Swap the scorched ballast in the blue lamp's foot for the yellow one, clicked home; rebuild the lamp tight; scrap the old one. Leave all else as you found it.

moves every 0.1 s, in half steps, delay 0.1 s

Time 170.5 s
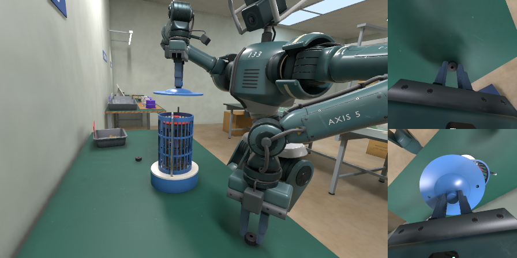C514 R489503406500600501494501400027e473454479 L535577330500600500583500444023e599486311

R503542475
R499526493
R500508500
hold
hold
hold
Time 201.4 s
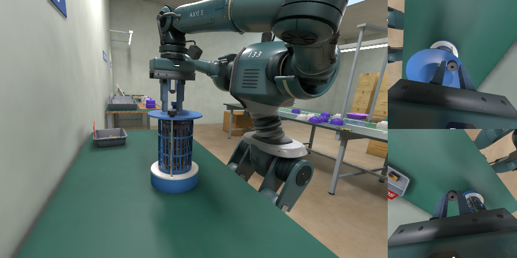C514 R479507452500600500597500477023e475465526 L486519375500600500425500434031e540471324

L500500500500396500500e503490500
L500500500500396500500
L500500500500394500500
L500500500500396500500e504484502
L500500500500396500500
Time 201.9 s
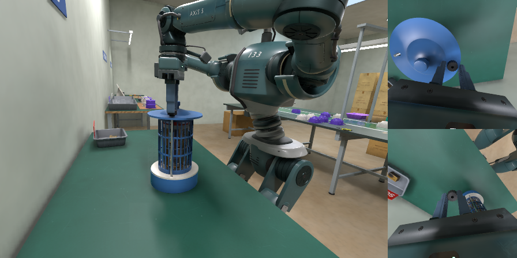C514 R478507452500600500597500477023e475465526 L486519375500600500513500401031e541468324

L500498500500396500500
L500500500500396500500
L500500500500394500500
L500500500500396500500e504484502
L500500500498394501500
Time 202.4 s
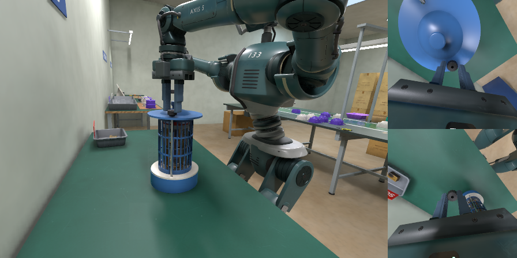C514 R478507452500600500597500477023e475465526 L486519375501600500589500455031e542465325

L500500500498394501500
L500500500501402502500
L500500500501440502500
L502500499500478500500
hold
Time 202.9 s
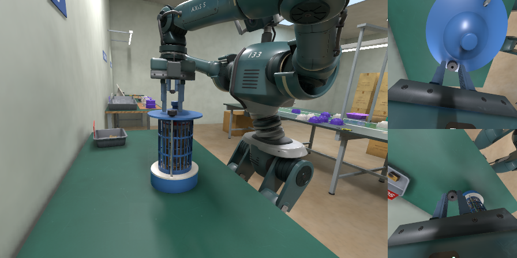C514 R479507452500600500597500477023e475465526 L486519375500600500598500521031e542463325

L500500500500500500469
hold
hold
hold
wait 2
L500500500500544500500
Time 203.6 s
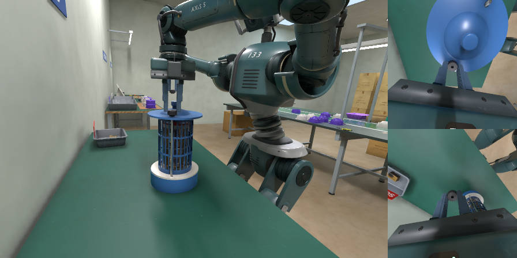C514 R479507452500600500597500477023e475465526 L486519375500600500598500521023e542463325

L500500500500588500500e497506500
L500500500499604498500
L500500500499604498500
L500500500500606500500e497510500
L498500501500606500500
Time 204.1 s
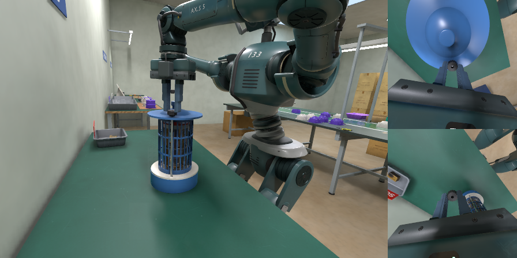C514 R479507452500600500597500477023e475465526 L486519375500600500582500443023e542466325

L498500501499606498500
L498500501499606498500e494512499
L498500501499606498500
L498500501499606498500e497506500
L500500503499604498500
